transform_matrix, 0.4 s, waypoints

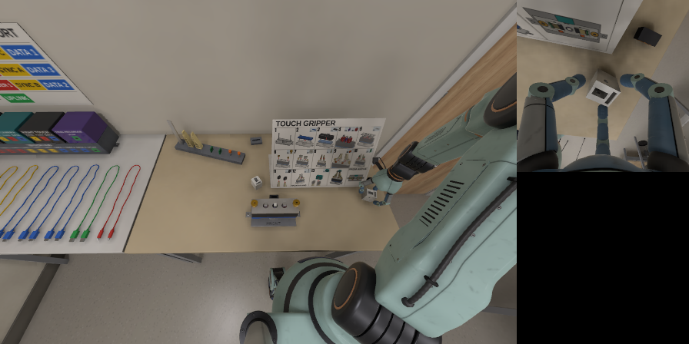R 347 -263 40, -1 1 -100, -32 -95 0, 58, tips 0 -37 147, 32 19 147, -32 19 147. Base. Head 0 58. Camera 37 210 705, 53 0 -85, 0 -100 0
matrix: 0.948 -0.319 -0.006 0.347 -0.319 -0.948 0.006 -0.263 -0.007 -0.004 -1.000 0.040; gripper: 0.058; thumb: 0.000 -0.037 0.147; index: 0.032 0.019 0.147; middle: -0.032 0.019 0.147
base: 0.000 0.000 0.000
head: -0.002 1.012

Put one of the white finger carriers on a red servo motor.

matrix: 0.948 -0.317 -0.006 0.347 -0.317 -0.948 0.007 -0.263 -0.008 -0.005 -1.000 0.040; gripper: 0.045; thumb: 0.000 -0.030 0.147; index: 0.025 0.015 0.147; middle: -0.026 0.015 0.147
